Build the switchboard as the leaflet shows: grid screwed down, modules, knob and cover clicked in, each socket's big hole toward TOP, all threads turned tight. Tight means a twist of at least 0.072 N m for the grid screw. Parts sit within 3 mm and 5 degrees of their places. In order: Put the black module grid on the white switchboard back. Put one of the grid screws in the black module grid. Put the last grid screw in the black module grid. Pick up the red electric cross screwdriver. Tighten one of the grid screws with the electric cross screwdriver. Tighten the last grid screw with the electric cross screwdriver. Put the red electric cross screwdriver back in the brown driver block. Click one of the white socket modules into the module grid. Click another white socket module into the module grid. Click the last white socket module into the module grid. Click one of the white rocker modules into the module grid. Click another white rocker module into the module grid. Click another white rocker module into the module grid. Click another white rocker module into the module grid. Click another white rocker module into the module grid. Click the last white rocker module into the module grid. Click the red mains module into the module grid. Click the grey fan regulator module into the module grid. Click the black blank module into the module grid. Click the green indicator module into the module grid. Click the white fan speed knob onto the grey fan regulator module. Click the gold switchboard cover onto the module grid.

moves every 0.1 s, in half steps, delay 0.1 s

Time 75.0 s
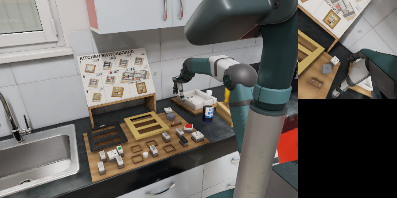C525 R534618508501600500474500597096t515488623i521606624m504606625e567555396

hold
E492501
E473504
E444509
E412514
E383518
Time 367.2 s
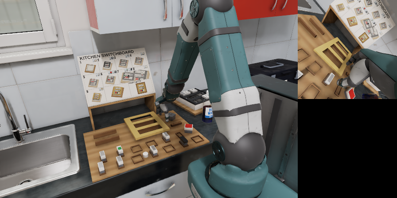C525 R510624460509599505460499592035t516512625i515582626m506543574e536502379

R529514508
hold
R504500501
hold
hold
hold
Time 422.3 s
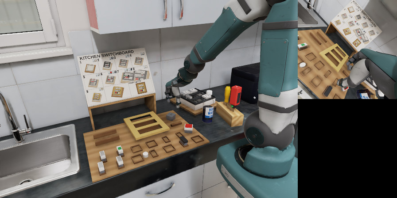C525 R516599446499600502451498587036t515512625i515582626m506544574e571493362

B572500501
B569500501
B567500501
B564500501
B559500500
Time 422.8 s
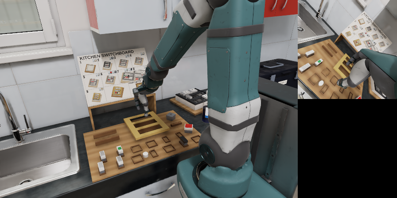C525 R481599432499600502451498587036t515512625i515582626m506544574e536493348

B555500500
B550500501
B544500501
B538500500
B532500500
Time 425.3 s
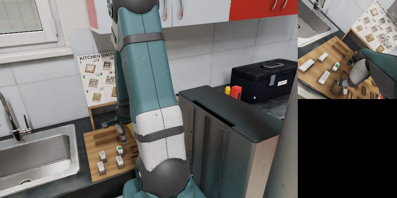C525 R461626424500600501466499594036t515512625i515582626m506544574e490498355

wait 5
R497500501
hold
hold
hold
R494522494
R488546490502498501500
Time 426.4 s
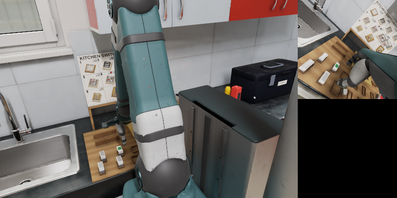C525 R461626424499600501465499594036t515512625i515582626m506544574e490498355

R481568485502496501500
R476578482499494502500
R479570481499496502500
R484550487
R491526492502498501500
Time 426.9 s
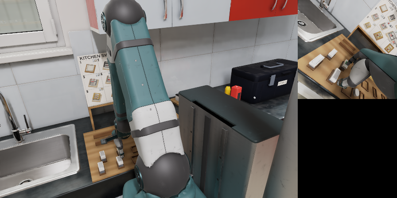C525 R456642420498600501462498593036t515512625i515582626m506544574e482506370

hold
R499500497500500500500
R500500500
hold
hold
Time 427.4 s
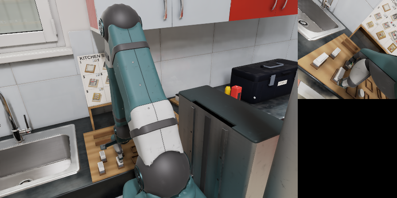C525 R455646419498600501462498592036t515512625i515582626m506544574e480509373

hold
R501514498
R502528497498500499500
R501534498
R500530500
R500518500
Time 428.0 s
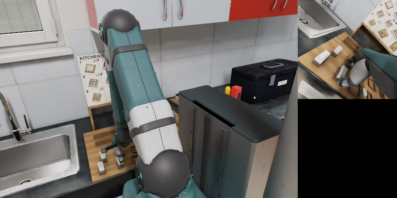C525 R456650419498600500461499592036t515512625i515582626m506544574e479512377

hold
hold
hold
Rt500510500i500490500
Rt500503500i500496500
Rt500502500i500497500
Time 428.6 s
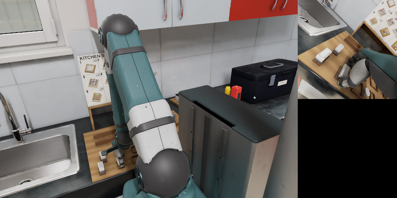C525 R456653419498600501461499592033t515513625i515580626m506544574e478514379

Rt500500499i500498500
Rt501505499i501494499m500500499
Rt501507499i501492499m500500497
Rt500501500i500498500m500500501
Rt500505500i500495500m500500499
Rt500506499i500494499m500500497
Rt500508499i500492499m500500497
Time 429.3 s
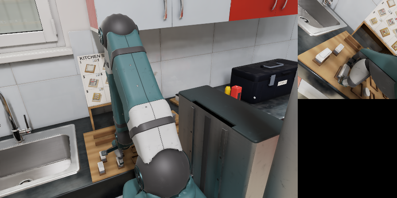C525 R456653419498600501461499592027t515517624i515574626m506543573e478514379

Rm500500497
Rm500500497
R500496500m500500497
R500488500
R501472498m500500497
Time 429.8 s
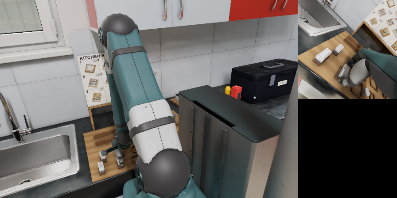C525 R456652419498600501461499592026t515518624i515573626m506544568e478514379

R501454498
R499436502
R495424508
R484426525500498500500
R465438554
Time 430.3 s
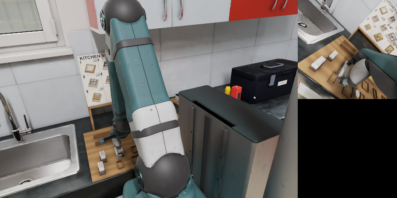C525 R455637420498600501461498592026t515518624i514573626m506544565e483504367

R450450577500496500500
R444460587
R442464589500496500500
R441464591
R441464591500498500500
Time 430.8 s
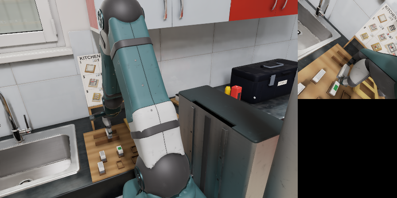C525 R442625441498600500458499591026t515518624i514573626m506544565e482504365

R442464589500498500500
R444464587502498501500
R445466586502498501500
R452470574502498501500
R464478555
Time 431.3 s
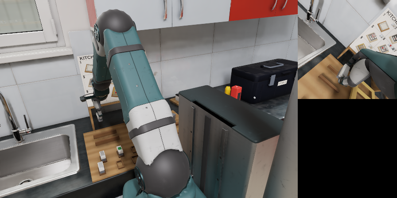C525 R427616464498600500457500590026t515518624i514573626m506544565e476511375

R478484534
R490492515
hold
hold
hold
hold
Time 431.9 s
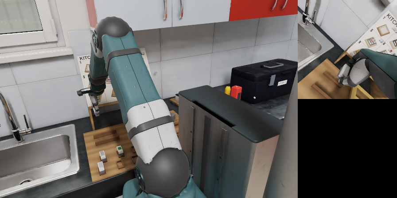C525 R423614470498600500456499590026t515518624i514573626m506544565e474515379

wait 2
B499500500
B495500500
B488500500
B482500500
B476500500
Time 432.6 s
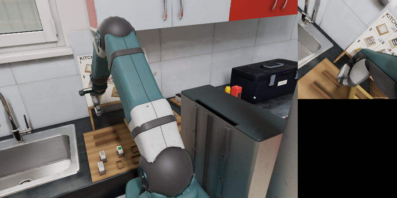C525 R425614471498600500456499590026t515518624i514573626m506544565e476515380

B470500500
B464500500
B458500500
B453500500
Rt499508499i502492499m500501499 B448500499
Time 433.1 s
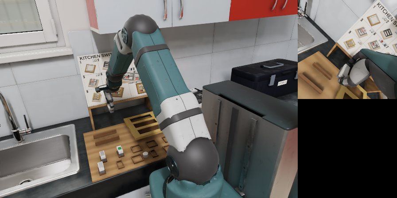C525 R442614479498600500456499590026t515518624i514573626m506544565e492515386

B444500499
B440500499
B436500500
B432500500
B430500500
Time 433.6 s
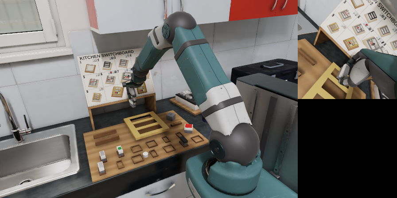C525 R471614491498600500457499590026t513518624i516573626m506545564e519515398

B428500499
B426500499
Rt501507499 B425500499
B425500500
B424500500
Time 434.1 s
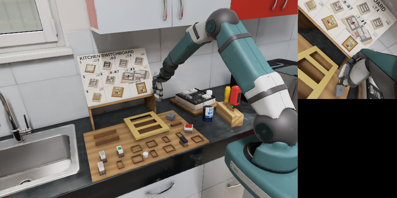C525 R507614507498600500457499590026t514518624i516573626m506545564e555515413

B424500500
Rt502507499 B426500499
B427500499
B429500500
B431500500
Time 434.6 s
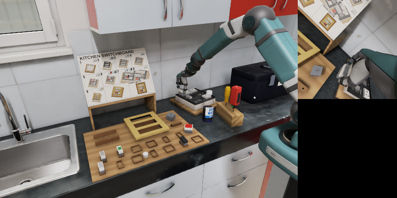C525 R543614522498600500457499590026t515518624i516573626m506545564e591515429

B435500499
B438500499
B442500500
B446500500
B451500500
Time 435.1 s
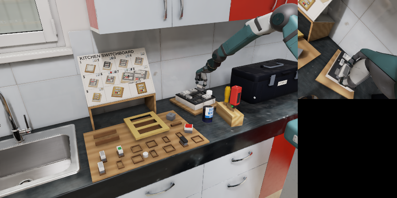C525 R574614535498600500457499590026t515518624i516573626m506545564e622515442

B456500500
B461500500
B467500499
B473500499
B479500500
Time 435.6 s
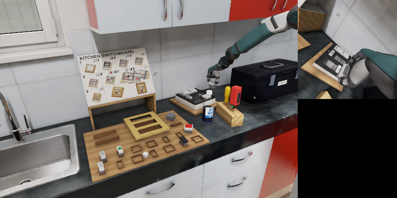C525 R594614544498600500457499590026t515518624i516573626m506545564e643515451

B485500500
B491500500
hold
hold
hold
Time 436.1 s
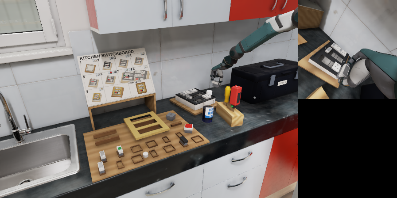C525 R599614546498600500457499590026t515518624i516573626m506545564e650515454

R484506511500498500500
R464514527
R444522543500496500500
R431528553500494500500
R421530557502494501500
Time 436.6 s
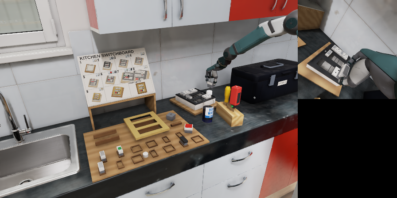C525 R590617552498600500455499589026t515518624i516573626m506545564e646521458

R420530558502494501500
R421530557
R426528553501496503500t502508499i500493498
R440522542
R457516530502498501500
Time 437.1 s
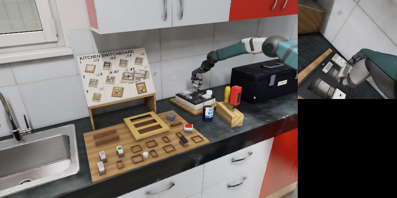C525 R571625566498600499451500587026t516517624i515573625m506545564e635546470

R479508515
R492502505
R497498501502500501500
hold
R500500500
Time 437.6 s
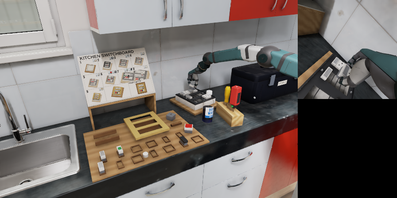C525 R566626569497600500450499587026t516517624i515573625m506545564e632558473

hold
Rt499508499
hold
hold
hold
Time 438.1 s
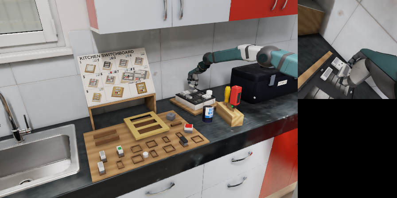C525 R566626569497600500450499587026t515518624i515573625m506545564e632558472

hold
R502498501
hold
hold
R501500498
hold
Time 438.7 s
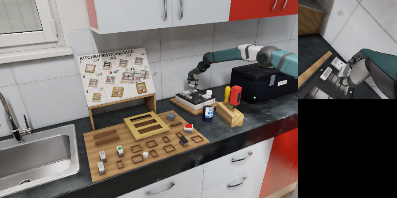C525 R567626570497600500450499587026t515518624i515573625m506545564e632558473

R498502499
R496512495
R494526491500498500500
R493538488
R493546488500498500500
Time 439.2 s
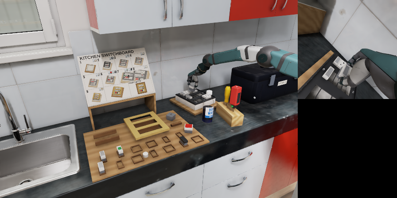C525 R566630568497600500450499586026t515518624i515573625m506545564e631558472

R494540491500498500500
R498534496
R498524499
R500520500
R500518500
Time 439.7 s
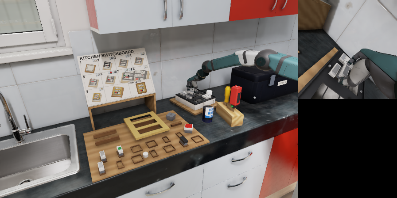C525 R565639567497600500449499586026t515518624i515573625m506545564e630562473

R500516500
R500510500
hold
hold
Rt500510499i501491499
R502502501t501516497i502485497m500500501
